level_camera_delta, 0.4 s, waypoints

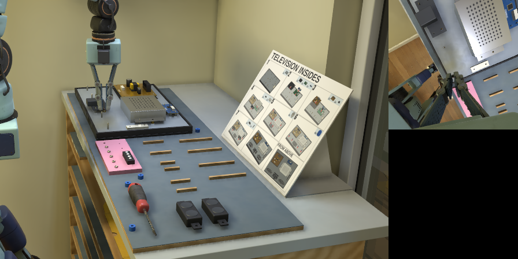R -238 533 1622, 0 100 -1, 99 0 15, 7. Base. Camera 644, 1 35 94, 100 -4 0

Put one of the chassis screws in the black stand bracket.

R485506602501500500498
